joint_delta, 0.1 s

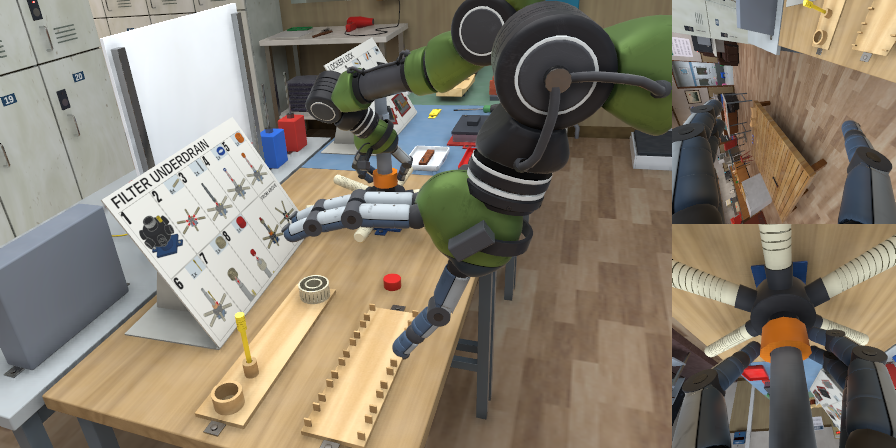R joints 22 20 54 -32 -109 -4, 445 -498 120, -6 -47 -88, 99 -14 1, 50, tips 0 -34 145, 12 34 147, -12 33 147. L joints 1 -40 141 0 -84 -1, 356 224 316, 83 1 -56, -56 0 -83, 126, tips 0 75 145, 12 -74 147, -12 -74 147. Torso joints 824. Base. Camera 257 630 590, 24 -86 -45, -97 -22 -10

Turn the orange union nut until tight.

R492437591428557367507t500496500i500504500m500504500 L500499500500500500500i500500500m500500500 B500500500
